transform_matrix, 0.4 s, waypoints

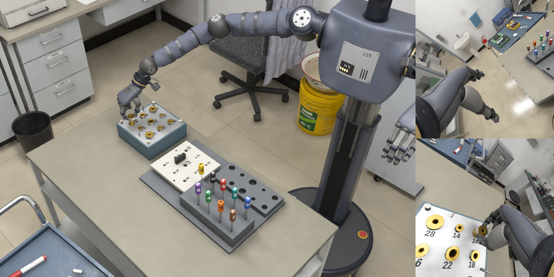R 505 -716 968, 0 0 -100, 92 -39 0, 13, tips 15 27 124, 15 65 125, 6 45 63, -10 43 56, -22 42 51. L 458 255 1341, 0 0 -100, -98 19 0, 96, tips 15 12 123, 21 -106 124, 4 -106 125, -13 -107 122, -28 -104 102. Base. Camera 1413 362 2143, -58 -44 -69, -60 80 0
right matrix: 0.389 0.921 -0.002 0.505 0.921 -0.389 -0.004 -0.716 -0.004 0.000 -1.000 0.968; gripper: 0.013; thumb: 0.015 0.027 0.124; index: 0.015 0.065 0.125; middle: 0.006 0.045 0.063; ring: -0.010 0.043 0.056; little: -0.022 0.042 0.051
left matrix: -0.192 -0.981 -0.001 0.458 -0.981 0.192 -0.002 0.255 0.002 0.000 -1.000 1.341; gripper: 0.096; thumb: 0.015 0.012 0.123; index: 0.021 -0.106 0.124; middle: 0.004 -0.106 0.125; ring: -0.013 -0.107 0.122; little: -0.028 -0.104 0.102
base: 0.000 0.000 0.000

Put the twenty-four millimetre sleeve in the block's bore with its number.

right matrix: 0.390 0.921 -0.001 0.505 0.921 -0.390 -0.006 -0.716 -0.006 0.001 -1.000 0.945; gripper: 0.000; thumb: 0.016 0.036 0.122; index: 0.016 0.055 0.123; ring: -0.010 0.042 0.056; little: -0.021 0.042 0.051
left matrix: -0.192 -0.981 -0.001 0.458 -0.981 0.192 -0.002 0.256 0.002 0.000 -1.000 1.341
